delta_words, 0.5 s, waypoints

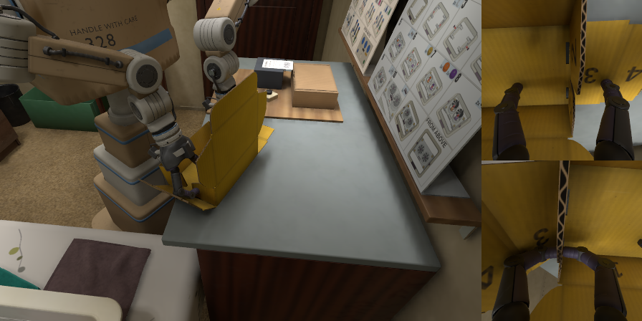R -95 513 453, 38 89 -24, 47 3 88, 0, tips 0 -8 129, 0 7 130. L -8 518 639, 15 99 -8, 48 -1 88, 126, tips 0 73 147, 0 -74 147. Base. Camera 535, 0 67 74, 100 -1 0

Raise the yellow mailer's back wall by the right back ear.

R left 2 down 5 away 1 tipaway 0t500513492i500476481 L left 13 up 91 near 7 tipnear 4 tipright 9t500501500i500500500 B500500500
